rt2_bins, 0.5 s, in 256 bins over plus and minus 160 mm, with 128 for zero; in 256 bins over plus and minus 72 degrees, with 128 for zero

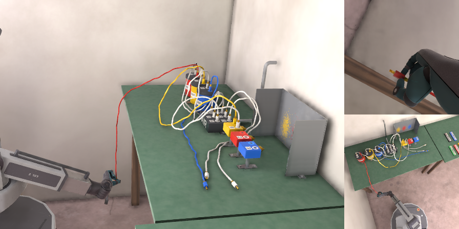R 497 519 288, 57 80 -20, -82 58 0, 0, tips 18 35 103, 19 59 104, 7 35 83, -9 31 75, -17 32 67. Base. Camera 994 -1402 1518, -9 92 -38, 99 12 5

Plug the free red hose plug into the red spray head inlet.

0 121 119 128 128 128 128 255 128 128 128 128 127 128 128 126 123 128 127 124 128 128 124 128 128 128
